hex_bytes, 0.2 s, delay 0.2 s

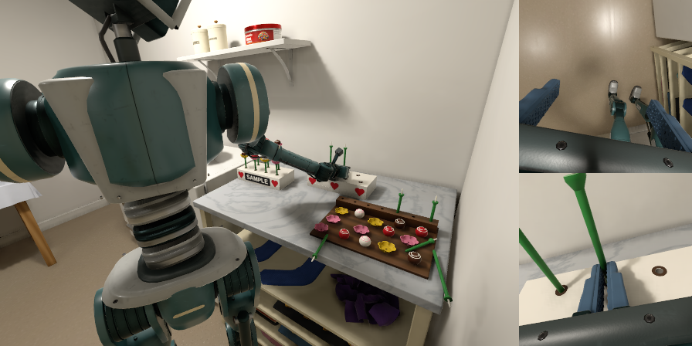R 349 425 1014, 62 27 74, 77 1 -64, 6. L -699 239 779, 0 100 0, 92 0 38, 110. Base. Camera 508, -3 38 92, 100 8 0

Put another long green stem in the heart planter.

800800800800800800D07800800800800800800000800800800
